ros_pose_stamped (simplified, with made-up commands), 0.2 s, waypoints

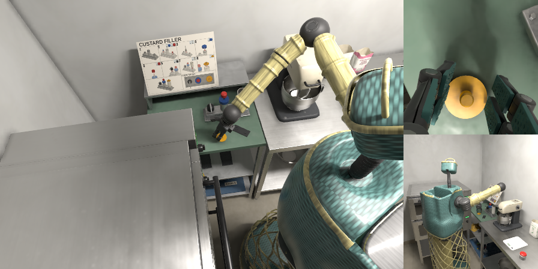R 663 18 45, 29 12 -95, 37 -93 0, 50. Base. Camera 18 475 1213, 49 -26 -83, -57 -82 -8
pose: {position: {x: 0.6632, y: 0.0184, z: 0.0453}, orientation: {x: -0.969, y: -0.187, z: -0.158, w: 0.029}}
gripper: {position: 0.0497}
base: {forward: 0.0000, left: 0.0000, turn_left: 0.000}

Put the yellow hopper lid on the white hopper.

pose: {position: {x: 0.6635, y: 0.0181, z: 0.0394}, orientation: {x: -0.969, y: -0.186, z: -0.159, w: 0.029}}
